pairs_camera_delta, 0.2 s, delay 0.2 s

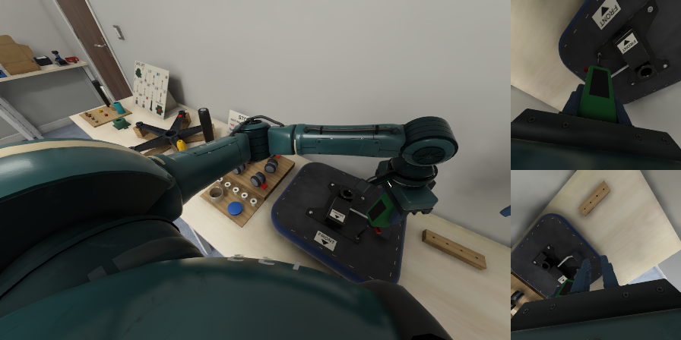R 479 84 305, 10 66 75, 42 65 -63, 20. L 324 96 412, 27 68 68, 4 -72 70, 42. Base. Head 37 46. Camera 589, 0 -70 -72

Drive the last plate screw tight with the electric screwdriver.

R: position x=+1 y=+0 z=+1 rotation rx=+0.0 ry=-0.1 rz=+0.0 | L: position x=+0 y=+7 z=+7 rotation rx=-0.2 ry=+0.1 rz=-0.1 grip=-12 | base forward=+0 left=+0 turn_left=+0.0
